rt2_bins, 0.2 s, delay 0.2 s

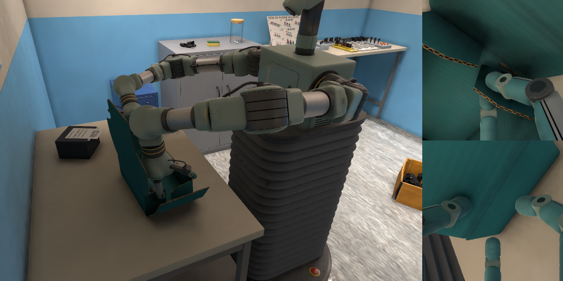R 553 -136 83, -5 81 -58, 7 -58 -81, 52, tips 0 -33 147, 30 17 147, -29 17 147. L 564 119 48, -9 -1 -100, 30 95 -3, 66, tips 0 1 144, 95 -53 130, -8 -10 142. Base. Camera 726 757 602, -38 -78 -50, -91 42 3

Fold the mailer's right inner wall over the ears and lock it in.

0 127 135 125 75 121 129 162 128 127 128 128 128 128 128 128 128 128 128 128 128 128 128 136 128 128 128 128 128 128 128 128 128 128 128 128
